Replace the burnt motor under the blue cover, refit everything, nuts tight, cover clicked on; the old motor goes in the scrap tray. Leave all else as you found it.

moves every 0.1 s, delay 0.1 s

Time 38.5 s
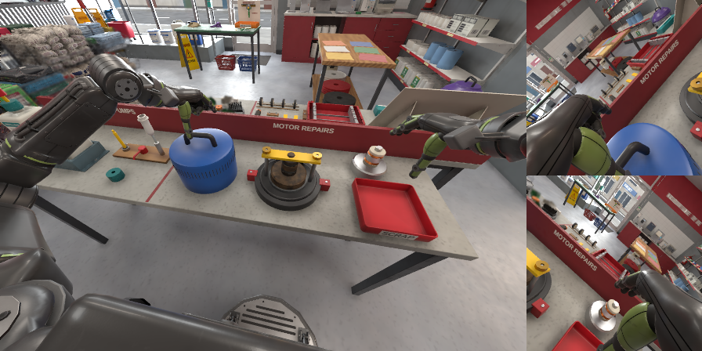C548 R585569330499595531497469595096t515488623i521606624m504603625r487606622l472604602e632565241 L453572369513597523452526416072t515512623i515394624m506456574r490461569l478461560e384562290

Ri495500500m502448460r502438461l507440489 Lr500500498
Rm502469456r502457449l507443460 Lr500500499
Rm501489472r501483462l502471455
Rr501498481
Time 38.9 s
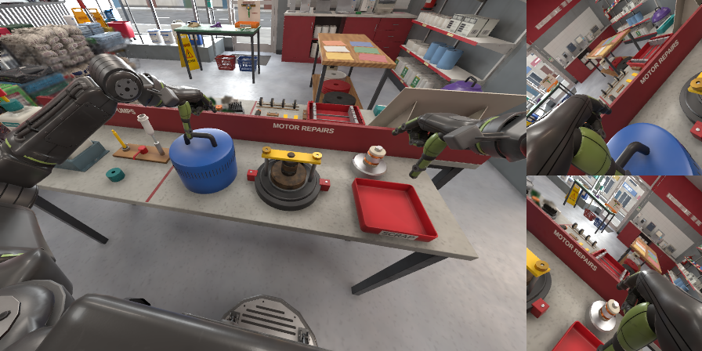C548 R585569330499595531497469595072t515488623i515605624m506545581r489541578l478538580e632565241 L453572369513597523452526416072t515512623i515394624m506456574r490460566l478461560e384562290

Rm500499496l500501489
Rr500500495l501500495
R499499499500501500500t500509502i500485502m500500499 L501499498t500486502i499516502
R496500501499503500500t500512502i500483502r500500499 L505499498499502501500t500483502i499518502
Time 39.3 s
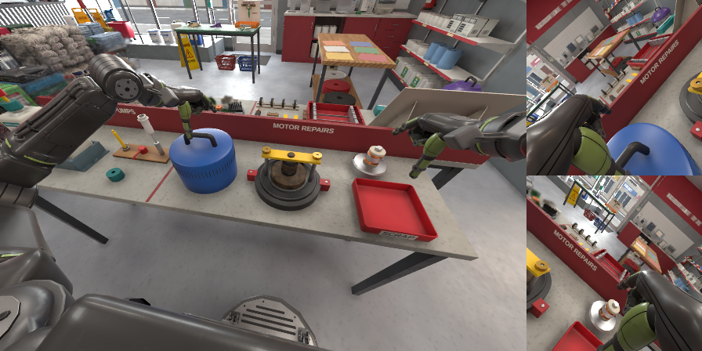C548 R585569330499595531497469595071t515488623i515605624m506543574r490540567l478539560e632565241 L453572369513597523452526416071t515512623i515395624m506456574r490460566l478461560e384562290

R491500504498504501500t500513501i500485501 L509499498499505502500i500515501
R487500507497506501500t500510500i500489500 L513499498498507502500t500491500i500511500
R484501508496508501500t500509500i500489500 L517499497497508502500t500491500i500511500
R481502509495510501500t500510500i500489500 L521499497497510503500t500490500i500511500
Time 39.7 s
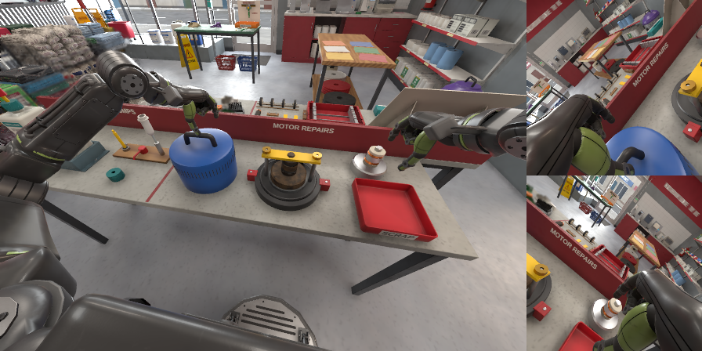C548 R581569332500596527505473596045t515503625i515584626m506543574r490540566l479539559e630566248 L458572368512597519445523420042t515494625i515416626m506456574r490460566l478461560e387563293

R480502510494511501500t500510500i500496500 L523500496497511504500t500491500i500505500
R480501510494511501500t500509500i500497500 L523499496497511504500t500501500i500502500
R479501510495511501500t500498500i500497500 L523499496497511503500t501497499i501507499m500500499r500500499l500500499
R479501510495511501500t500501499i501492499m500500499r500500499l500500499 L524499496497512503500t500497500i500501500m500499500r499500500
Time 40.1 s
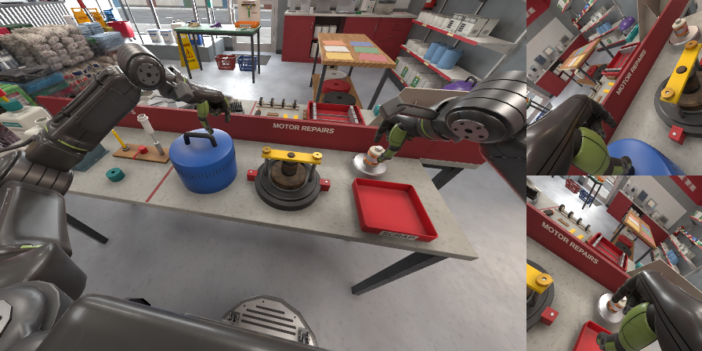C548 R573570337502598519521481596030t515515625i515577626m506543574r490540566l479539559e623566264 L467572367509599513431516429032t515487625i515423626m506457574r490460566l478461560e393563300

R479501510495511501500t500503500i500499500m500501500r500501500l501500500e480488529 L524500496497512503500m500500501r499500500
R480502510494511501500t500505500r500501500e481482525 L523499497497511503500t500498500i500501500m500500501r500500501e518495515
R480502510494511502500t500502500i500501500m500500501r500500501l500500501e481481523 L523499496498511504500t500498500i500499500l501500500
R480502510495511502500t500502500i500501500e479481522 L524499496498511504500
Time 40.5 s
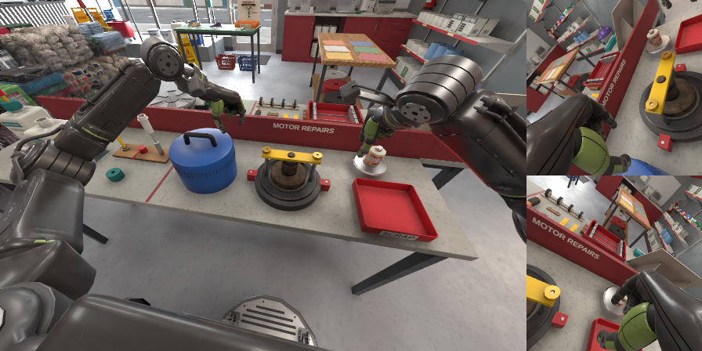C548 R564572341502599510537490592027t515517625i515575626m506544574r490541566l479539559e614562277 L477573366506600507420509441026t515483625i515426625m506457575r490460566l478461559e401562307

R479503511495511501500e479480521 L525501496497511503500i500499500
R477505513495510501500 L526503496497511503500
R476509515496509501500 L528506496497510503500
R476514517497506501500 L529511496498507502500
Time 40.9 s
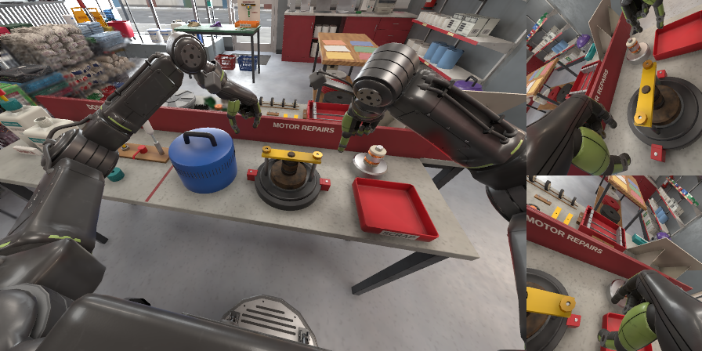C548 R554573347501600502551498586026t516518625i516575626m506543574r490540567l478539560e604554286 L488573364502600502411502455026t515482625i515425625m506457575r490460566l479461559e411560313

R479518516e486473508 L528517496499504501500e512504504
R482518514500501500500e491470504 L524518497e515507505
R487513511e489490506 L519515497
R488512508e488503507 L514513497
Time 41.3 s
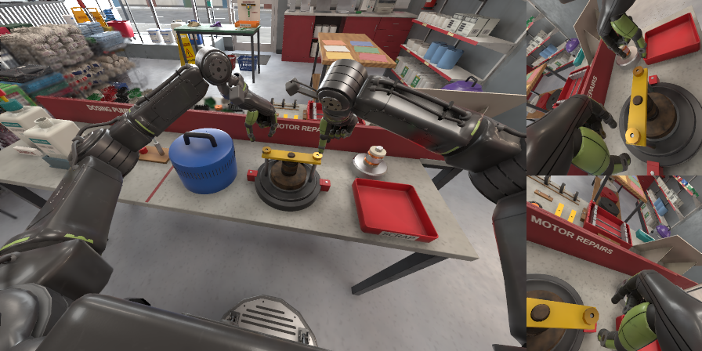C548 R546582353501600500555500583026t516518625i516575626m506543574r490540567l478539560e596548291 L499581363500600500408500460026t515482625i515425625m506457575r490460566l479461559e419562317

R493507506e493504504 L509507498
R497502502
L501499499
hold
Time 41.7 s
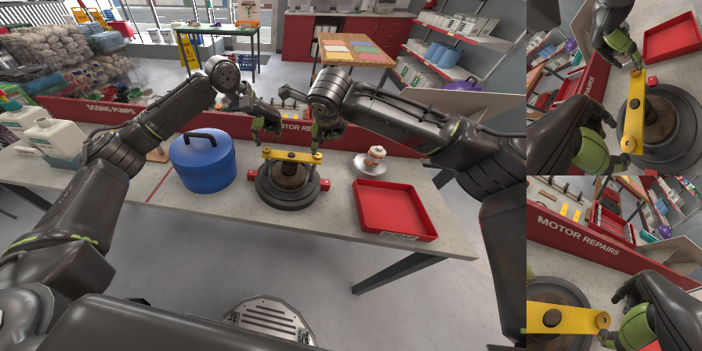C548 R543584356501600500555500583026t516518625i516575626m506543574r490540567l478539560e592549293 L503584363500600500408500460026t515482625i515425625m506457575r490460566l479461559e422564317

hold
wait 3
R500499498
hold
hold
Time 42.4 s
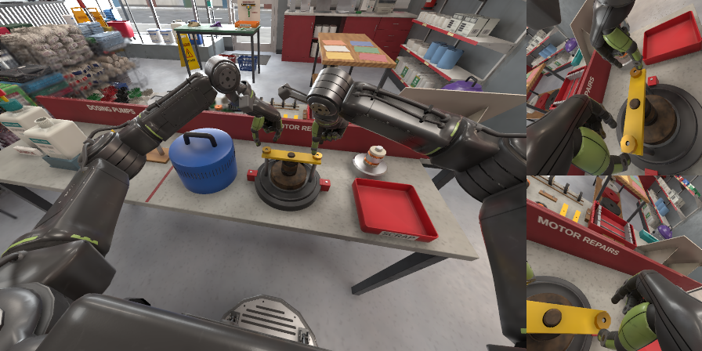C548 R543584356501600500555500583026t516518625i516575626m506543574r490540567l478539560e592549293 L503584363500600500408500460026t515482625i515425625m506457575r490460566l479461559e422564317

hold
R502506498500497501500 L500507498500498500500
R503514498500495501500 L500515498500497500500
R504518498500494500500 L501518499500497500500
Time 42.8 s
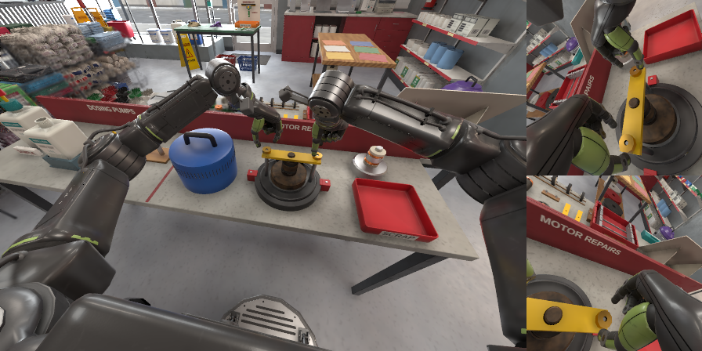C548 R543586356500600500553500585026t516518625i516575626m506543574r490540567l478539560e593549293 L502587363500600500409500458026t515482625i515425625m506457575r490460566l479461559e421565317

R503516498500494500500 L501516499501497500500
R502509498 L500509499
R500503498 L500502498
L501499498500500500500
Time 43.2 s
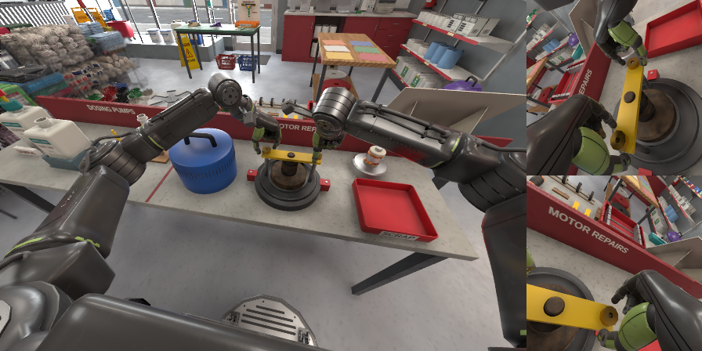C548 R544592355500600500547500588026t516518625i516575626m506543574r490540567l478539560e596553291 L502592363500600500410500455026t515482625i515425625m506457575r490460566l479461559e420569316

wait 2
L500498499
hold
L500497499
hold
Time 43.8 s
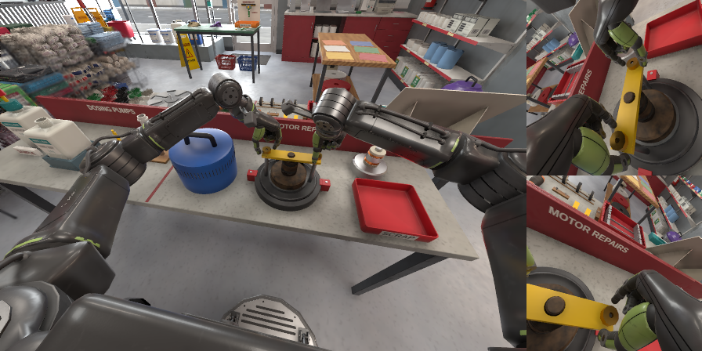C548 R544592355500600500548500588026t516518625i516575626m506543574r490540567l478539560e596554291 L503592363500600500410500455026t515482625i515425625m506457575r490460566l479461559e420568316

hold
hold
Rt500512500i500488500 Lt500487500i500512500
hold
Rt500506500i500494500 Lt500495500i500506500
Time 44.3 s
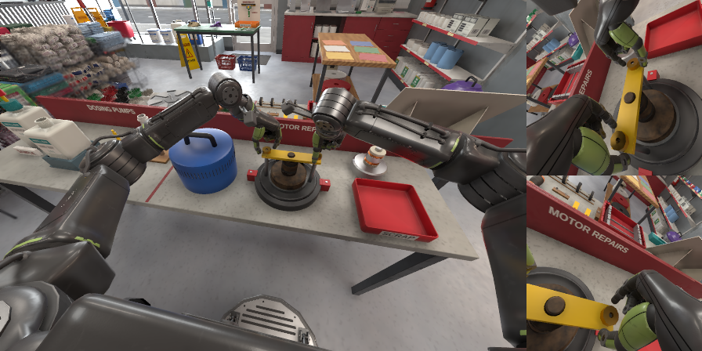C548 R544592355500600500548500588023t515520625i515573626m506543574r490540567l478539560e596554291 L503592363500600500410500455022t515479625i515427626m506457575r490460566l479461559e420568316

Rt500509498i501491498m500500499r500500498l500500499 Lt501492497i501506498m500500499r500500499
Rt502520494i503480493m500500497r500500497l501500497 Lt502480493i503518494m500500497r500500497l500500498
Rt503530488i505470487r500500497 Lt503469487i504528488
Rt503531487i505470486m500500497r500500497l501501497 Lt503469488i504528488m500500497r500500497l501500497
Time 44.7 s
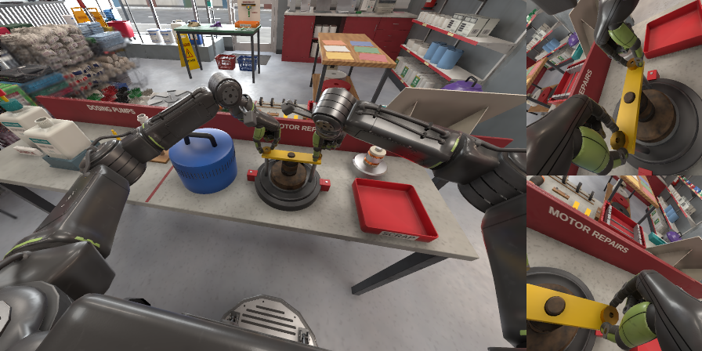C548 R544592355500600500548500588011t516528625i516566626m506543573r490540565l479539559e596554291 L503592363500600500410500455012t515473624i516435625m506456573r490460565l479461559e420568316

Rt503532487i506469486m500500497r500500497l501500497 Lt504468488i504529488m500500497r500500497
Rm500500497r500500497l501500498 Lm500500497r500500497l501499498
Rm500500497r500500497l500500498 Lm500500497r500500497l500500498
Rm500500497r500500497l500500498 Lm500500497r500500497l500500498
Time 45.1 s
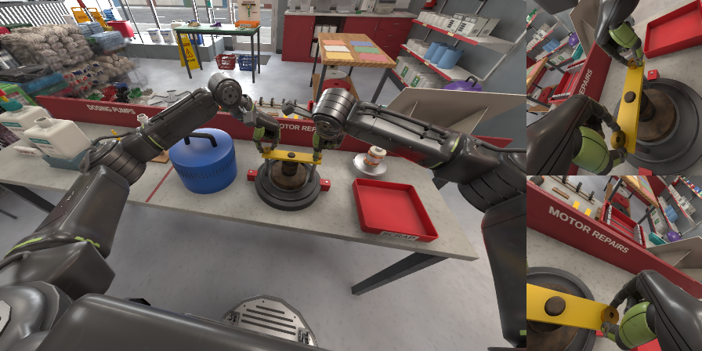C548 R544592355500600500548500588010t516529624i515565625m506543570r490540562l479539555e596554291 L502592363500600500411500455011t515472624i519435625m506456570r490460562l479461556e420568316

R500498499500489500500 L501498498500490500500
R500498499500471501500t503531487i506470487m500500497r500501498l500501498 L501498498500472501500t505468487m500500497r500499497l500499498
R501498499501458501500e526503482 L501499498500458501500
R501498499501454501500 L501499499500454500500t508468487m500500497l500499498
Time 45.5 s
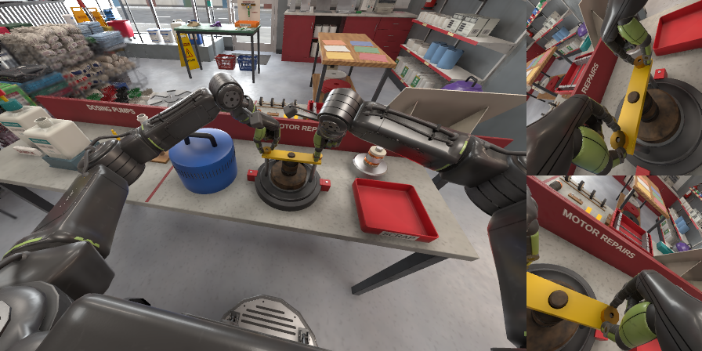C548 R544592355500600499530501596010t515529624i515565625m506544566r490540558l479540553e600554289 L503592363500600500420500440011t513472624i519436625m506456566r490460559l479460553e420568316

R501498499501454500500m500501498r499501499l500501499 L501498499500454500500
R501498499500454501500 L501498499500453500500t509468487m500499498r499499499l500499499
R501498500500453501500 L501499499500453500500
R500498500501453501500t502531488m500501499r500501499l500501499 L501499499500453501500e536493509
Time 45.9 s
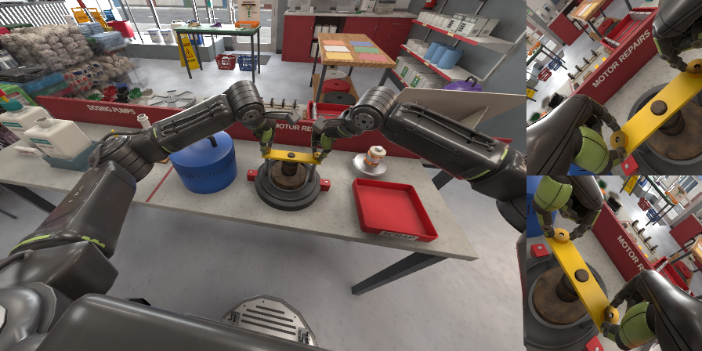C548 R544592355500600499471501596010t516529624i515565625m506544564r490541557l478541552e609557282 L502592363500600499468499405011t513472624i519435625m506456563r490459557l479459552e426567318

R500498500501464501500 L501498499500463501500t509468487r500498499e530489507
R500498500501482500500 L501498499500481501500
Rt500530488i505471488r500501499
hold
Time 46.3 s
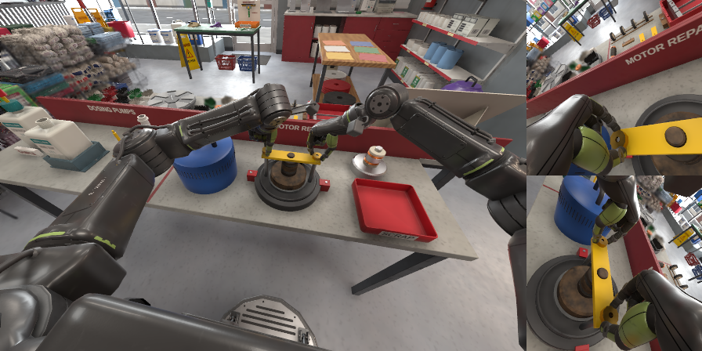C548 R544593355499600499423500564011t517528624i515564625m506545562r490542556l478542551e607560283 L502592363500600500525500403011t514472624i518435625m506455563r490458556l478458551e437564321

Ri505472489
Rt501515496i500485495 Lt504483495i500515495
Rt502500500i499500500 Lt499500500i500501500e500494501
R500497500t502498500i500502500 Lt500502500i501498500
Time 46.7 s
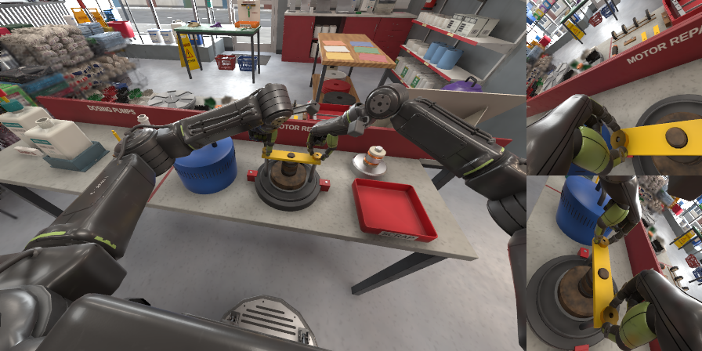C548 R544593355500600500422500563012t514528624i515564625m506545562r490543556l478542551e608560283 L502592363500600500527500404012t515472624i518435625m506455563r490457556l478458551e437564321

Rt502497500i500504500 L501497499t500504500i501496500e500491501
R500497499500507500500t500490500i499510500m500499503r500498502l500499501 L500497499500511500500t501511500i500490500m500501503r500501502l500501501e489492499
R500498498500519500500t500488500i500512500m500499506r500499504l501498505 L499498499500529500500t500512500i498489500m500501506r500503503l500501504
R499499498500527499500t499492500i500508500r500497505l500498504 L498499499500542500500t500507500i497493500r500501505l500501503
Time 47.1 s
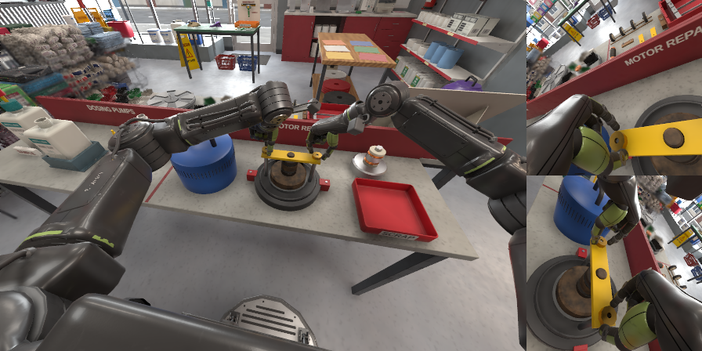C548 R544592356499600500423500564017t516524625i516568625m506545562r490543556l478542551e608559283 L503591363500600500525500403017t515475624i519431625m506455563r490457556l478458551e435560321

R498500498499530499500t499498500m500500506r500499506l501498506 L498499498500547500500i498498500m500500506r500501503l501501505
R499500499500524500500m500500506e500491501 L498499499500548499500m500500506r500500502l500500503
R500501499500512500500m500499505r500501503l501500504 L499499500500548499500i499500500r500500502l500500503
R501502499r500500502l500500502 L499500500500537499500i499500500m500500503r500500502l500500502
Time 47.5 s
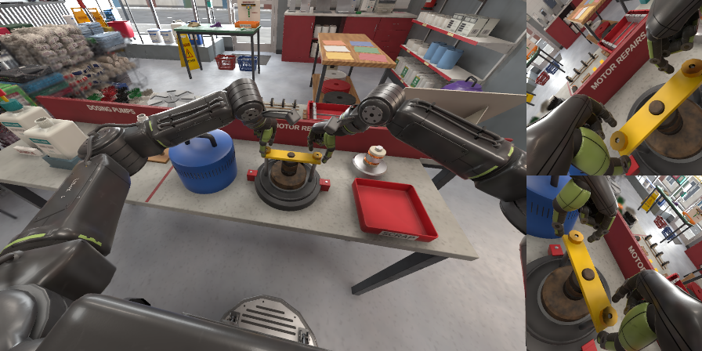C548 R544591355500600500453500588030t515515625i516578625m506544570r490540562l478539556e609556282 L503591363499600500465499407030t515484624i516422626m506456570r490459561l478460556e422562318

Rr500500502 L500500500500518499500r500500502
Rr500500502 L500502499r500500502
Lr500500502l501500501
Lr500500502
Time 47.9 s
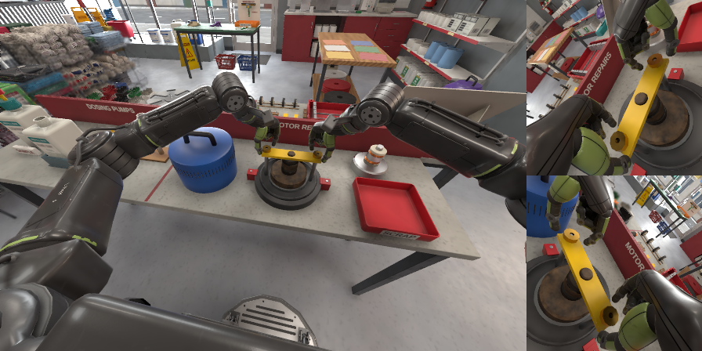C548 R544591355500600500458500591029t515516625i516578625m506543574r490540565l478539559e609555282 L503591363500600500429500430030t515484624i515422626m506457574r490459563l478460558e418563316

Ll501501501
Lr500501501
hold
hold
L500500499
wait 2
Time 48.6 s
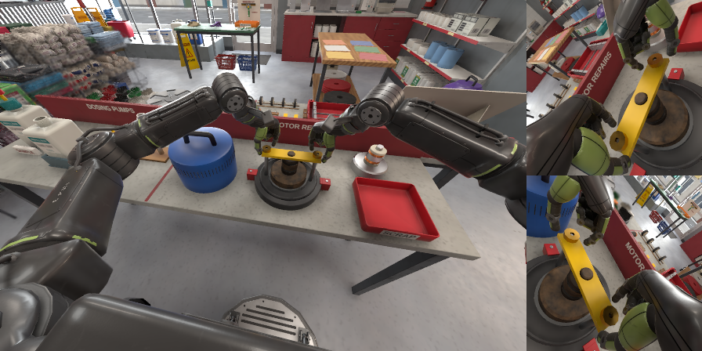C548 R544591355500600500458500591029t515516625i516578625m506543574r490540566l478539559e609555282 L503591363500600500429500430030t515484624i515422626m506457574r490460566l479461560e418563316

hold
R502499492 L499499499
R504499485 L499499499501500500500
R499498482 L499499499
R494499481 L499499498
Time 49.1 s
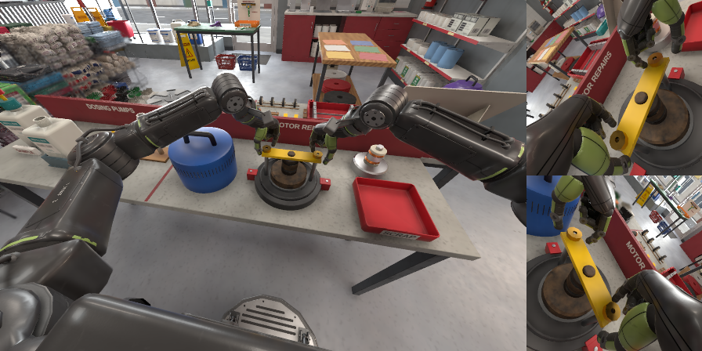C548 R545591352500600500458500591030t515516625i515578626m506543574r490540566l478539559e611555280 L502591363500600500429500430030t515484624i515422626m506457574r490460566l479461560e418564316

R497499479i500495500 L495499494
R506499479i500492500 L490499491
R515499484i499491500 L485499494
R521499493i499492499 L481499499
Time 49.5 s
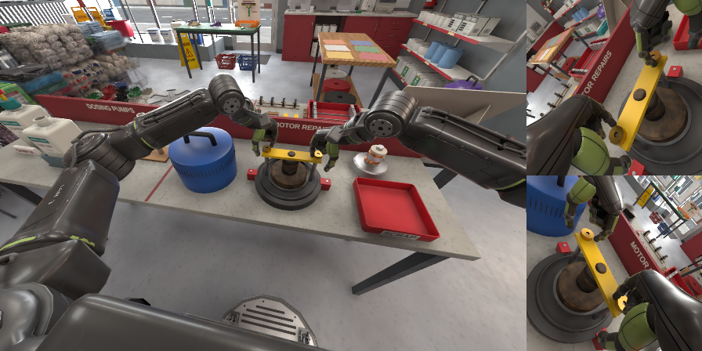C548 R544591345500600500458500591031t515516625i516582626m506543574r490540566l478539559e615555276 L500591361500600501429500430030t515484624i515422626m506457574r490460566l479461560e416564315

R520500506i499495499 L480500495i500505499
R512499514i500501500 L483500487i500508499
R502498518i500503500 L491499480i501510499
R492498517 L501499477i503510500
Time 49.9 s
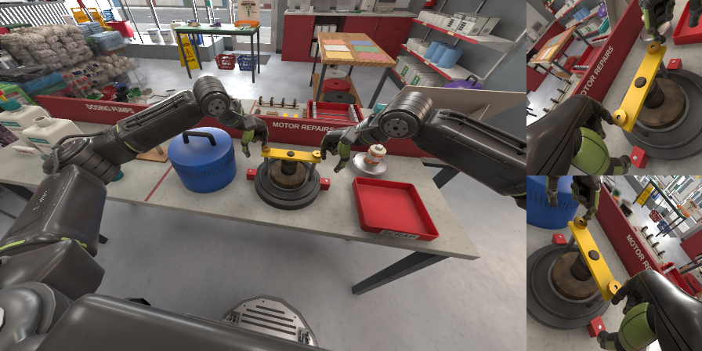C548 R551591346499600499458500591027t515516625i515573625m506543574r490540566l478539559e617556273 L492591359500600501429501429032t515484624i513417625m506457574r490460566l479461560e408564311

R484499512501500500500i500508501 L512499481i503507500
R477499505i500511501e488495514 L519500491
R475499494i501510501e492494509 L519499503i500498500
R479499483e499498502 L514499511i499496500
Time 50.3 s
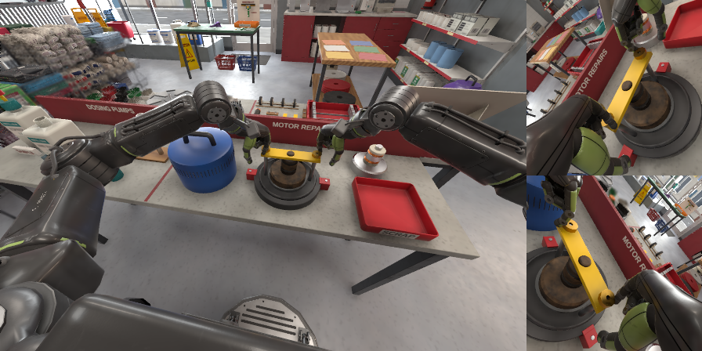C548 R548591352500600500459500591030t515516625i513579625m506543574r490540566l478539559e612555279 L496591353500600501429500429027t515484624i516427625m506457574r490460566l479461560e409565312

R493498477i502497500e506500494 L506498517i498493501
R506498478i501495500e510502488 L497499520i498491501
R515499487i501494500e513501486 L486499519i497490501
R519500496i500494500e511500487 L478500513i497496500
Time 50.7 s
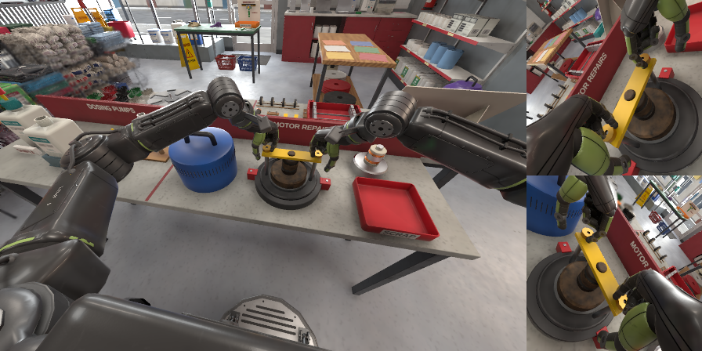C548 R544591345500600500458499591032t515516625i516583626m506543574r490540566l478539559e614554277 L501591359500600500428500431029t515484624i517423626m506457574r490460566l479461560e415564316

R519501507i499496500e506500493 L477500499i497502500
R514499514i498499500e499501501 L481499487i499506500
R504499518i498503500 L490499480i500507500
R494499519i497506500 L501499478i502509500
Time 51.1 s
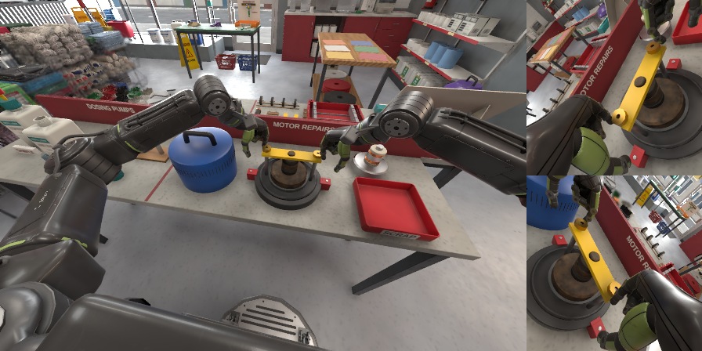C548 R551591345500600500458500591027t515516625i517572625m506543574r490540566l478539559e617554273 L494591360500600501429500429033t515484624i513415625m506457574r490460566l479461560e409564312

R484500513i498510501 L513499482i502508500
R477500505i499513501 L520499490
R475500493i500512501 L520500502
R480499483i501503500 L515500511i501496500e517496509
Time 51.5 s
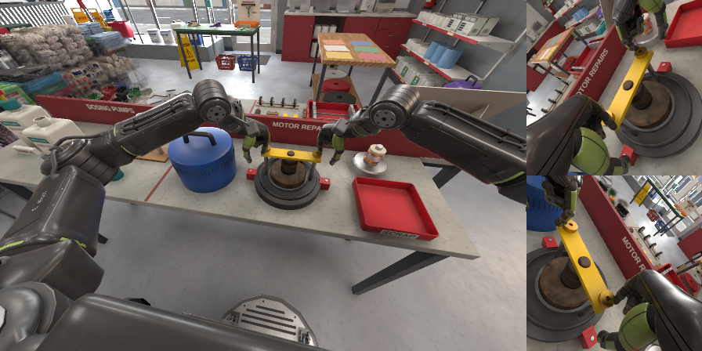C548 R548590352500600500459500591030t515516625i513580625m506543574r490540566l478539559e612554279 L496591353500600501429500429027t515484624i515428625m506457574r490460566l479461560e409565312

R494499478i502498500 L507499517i500493500
R506499479i501494500 L498499521i499489501
R515500487i501492500 L488500520i497488501
R520500496i500490500 L477499516i497486501
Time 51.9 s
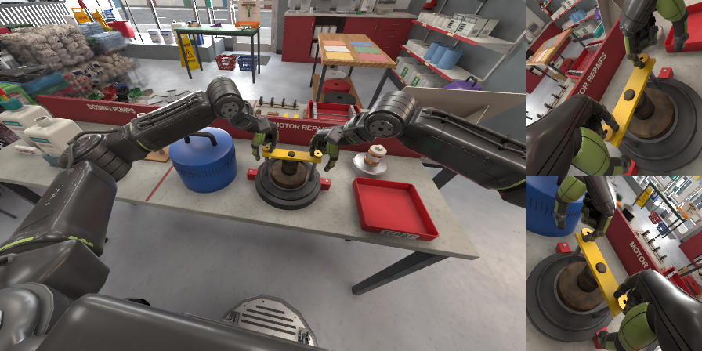C548 R544591345500600501458499591034t515516625i515587625m506543574r490540566l478539559e615555277 L501591358500600499428500431025t515484624i519431624m506457574r490460566l479461560e415564316

R519500508i498493500 L475501502i497498500
R512499514i498498500 L480500488i497504500
R503499518 L490499480i498507500
R494499519i498505500 L501498477i500510500
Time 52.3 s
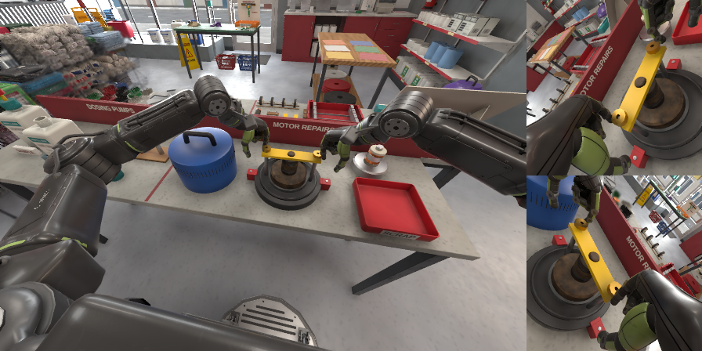C548 R551591345500600500458500591027t515516625i516572625m506543574r490540566l478539559e617555273 L494591360500600500429500430034t515484624i514413625m506457574r490460566l479461560e409564312

R485499513i499510501 L513498481i502510500
R478499505i499513501 L521499489i501505500
R475499493i500512501 L521500502i501501500
R478499485i501504500 L516500510i501497501
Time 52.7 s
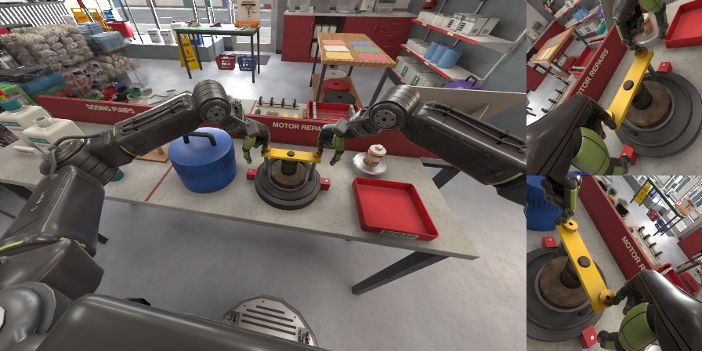C548 R548591352500600500459500591030t515516625i513579625m506543574r490540566l478539559e612555279 L496591353500600501429500429027t515484624i514428625m506457574r490460566l479461560e409564312

R488499487i502497500 L509500509i500493501
Ri502494500e501496500 Li499489501
Ri501495500 Li498490501
Ri501495500 Li498491500
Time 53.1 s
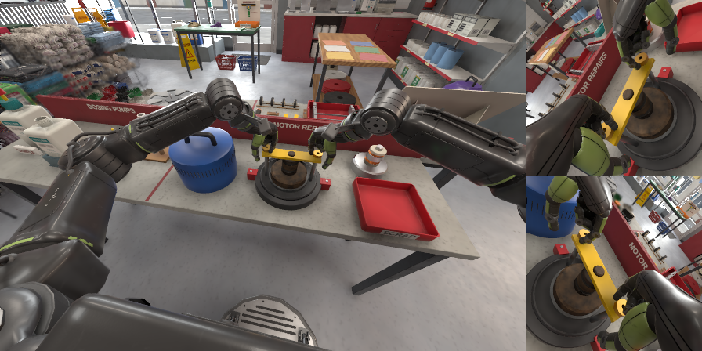C548 R543591348500600500458500591032t515516625i515582625m506543574r490540566l478539559e612554279 L501591356500600500429500430026t515484624i516428625m506457574r490460566l479461560e415564315

Ri500495500 Li498492500
Ri500495500
R500499498i500495500
R503499491i500494500 L498498507i499498500
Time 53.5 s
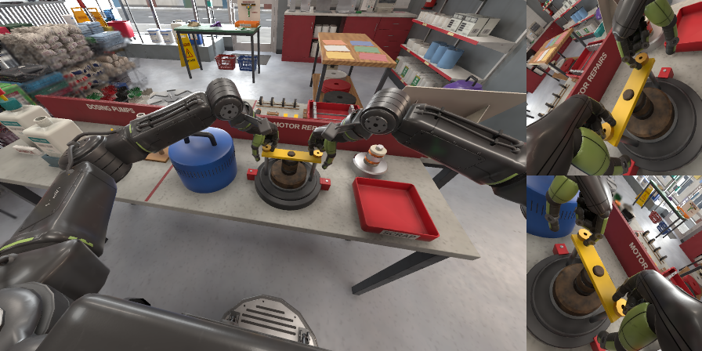C548 R543591348500600500458500591031t515516625i515580625m506543574r490540566l478539559e612554279 L501591356500600500429500430030t515484624i515421625m506457574r490460566l479461560e415564315

R508499484 L495498516i499500500
R515499485 L489498516
R520499492i499495500 L482499510i499504500
R520499503 L480499499i499505500
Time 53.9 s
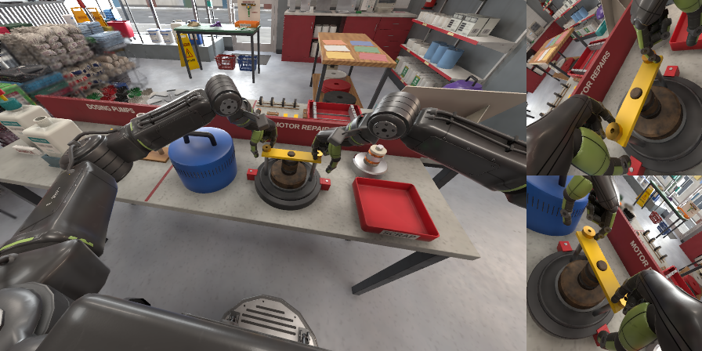C548 R545591344500600500458500591028t515516625i516575626m506543574r490540566l478539559e616554275 L499591360500600500429500430033t515484624i514416625m506457574r490460566l479461560e415564315

R514499512i499501500 L482499489i500507500
R504498517i500504500 L490499481i501507500
R495498518 L499499478i502509500e492497496
R485498513i500508500 L511499481i502508500
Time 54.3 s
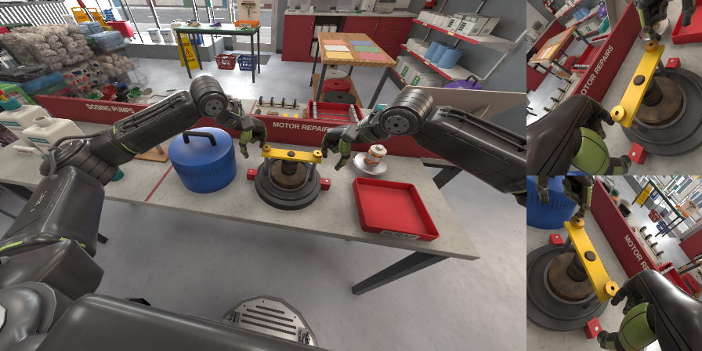C548 R552591348500600500458500591025t515516625i515570625m506543574r490540566l478539559e617555274 L492591358500600501430500429031t515484624i513419625m506457574r490460566l479461560e408565311

R478499506i500510500 L519499488i502503500
R476499496i501509500 L520499500
R479499485 L516499510i501498500
R490498478 L508499516i500496500
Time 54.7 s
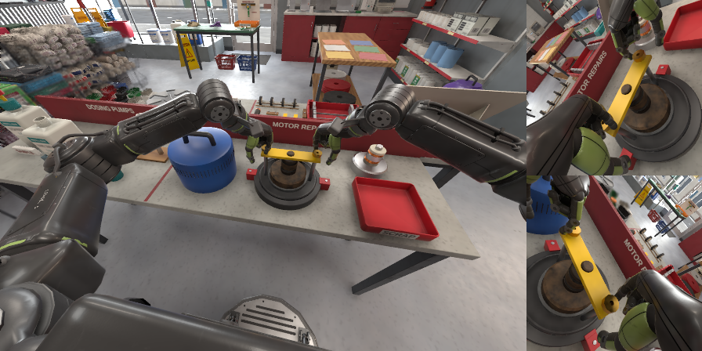C548 R546590351500600500459500591032t515516625i514583625m506543574r490540566l478539559e611555279 L498591353500600500429500430026t515484624i516428625m506457574r490460566l479461560e411564313

R503499477i502494501 L500499520i499491501
R514499484i501494501 L489499519i497489501
R520500493i500491500e513497486 L479499516i496489501
R519500505i499493500 L475500503i496499499
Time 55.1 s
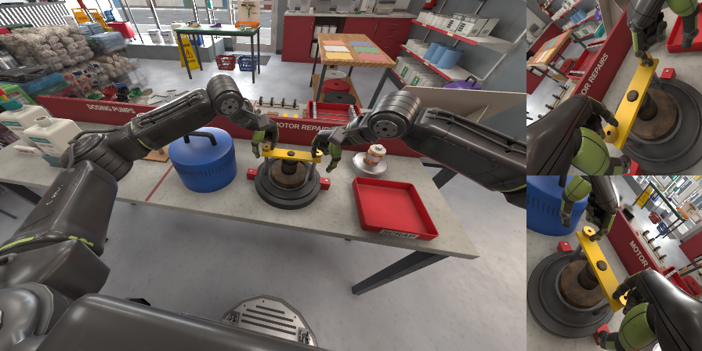C548 R545590345500600501458499591032t515516625i517584626m506543574r490540566l478539559e615555276 L501590359500600500428500431028t515484624i518425626m506457574r490460566l479461560e415564316

R514499513 L478500490i498504499
R504499517i498500500 L488499481i500506500
R495499519i497505500 L498498478i501509500
R486499514i497509500 L511499481i502509500
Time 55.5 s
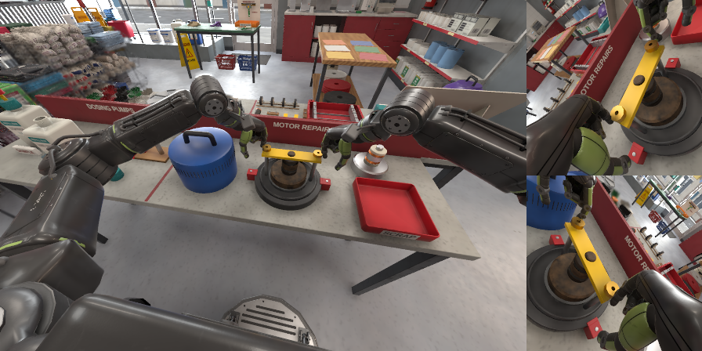C548 R552590348500600500458500591025t515516625i517568625m506543574r490540566l478539559e617554274 L492591358500600501430500429033t515484624i512415625m506457574r490460566l479461560e408564311

R478499507i499513501 L520499487i502505500
R475499495i499513501 L521500499
R478499484i501505500 L517500510i501497501
R491499479 L508499517i500495501
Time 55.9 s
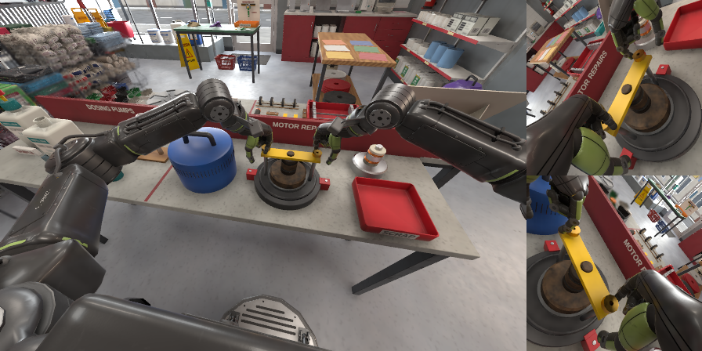C548 R547590352499600500459500591031t515516625i513581625m506543574r490540566l478539559e611554279 L497590353500600501429500429027t515484624i515428625m506457574r490460566l479461560e411564313

R502499478i502494500 L500498520i499492501
R513499483i502491500 L489498519i497490501
R520500492i500488500 L479499515i496492500
R520500504i499492500 L476500502
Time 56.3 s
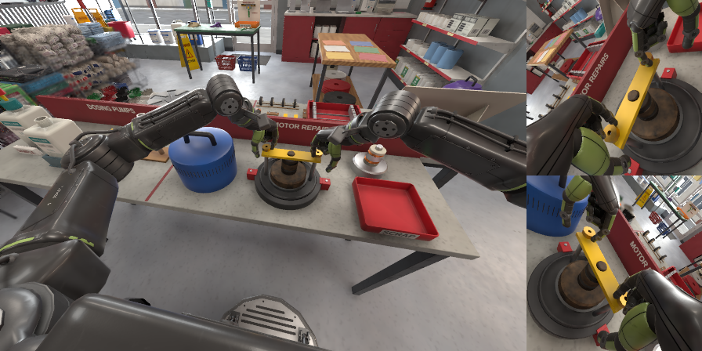C548 R544590345499600501458499591033t515516625i516585625m506543574r490540566l478539559e615555276 L501590359500600500428500431029t515484624i518423626m506457574r490460566l479461560e415564315

R513499512i499497500 L479499490i498506500e480497490
R504498517i499500500 L488498481i500506500
R494499518 L499498478i501507500
R485499514i499506501e486496517 L511499482i501504500
